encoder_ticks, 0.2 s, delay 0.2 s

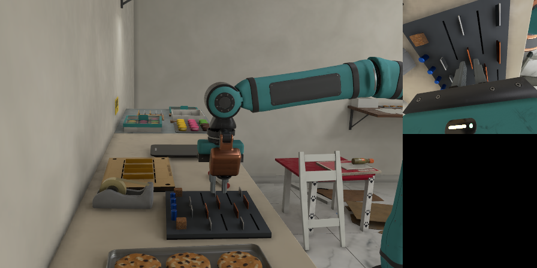R joints 22 -10 109 0 80 -91, 524 -182 60, 1 0 -100, -94 35 -1, 18. Base. Camera 999 682 404, -43 -88 -20, -90 43 3
2293,1939,3292,2049,2956,1012,18,0,0,2048

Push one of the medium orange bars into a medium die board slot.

2294,1942,3316,2050,2929,1011,18,0,0,2048
